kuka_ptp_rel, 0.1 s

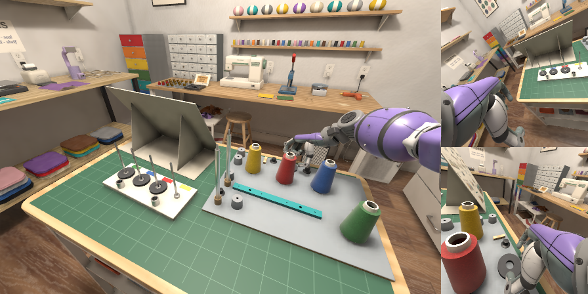R joints -57 131 66 41 150 -51 -36, 665 -379 38, -7 38 -92, 98 21 1, 36, tips 15 12 112, 15 81 112, 6 43 75, -10 40 66. L joints 156 91 -76 112 93 -98 21, 401 418 317, 0 0 -100, -100 0 0, 40, tips 15 -9 116, 15 -84 116, 7 -43 74, -10 -40 66. Torso joints 310. Base. Camera 205 -17 432, 83 -16 -54, -19 -98 0

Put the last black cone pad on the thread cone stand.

R: PTP_REL {A1 -1.01, A2 0.10, A3 0.30, A4 0.21, A5 0.26, A6 0.85, A7 -0.47}
R: GRIP(35.8)
L: GRIP(39.3)
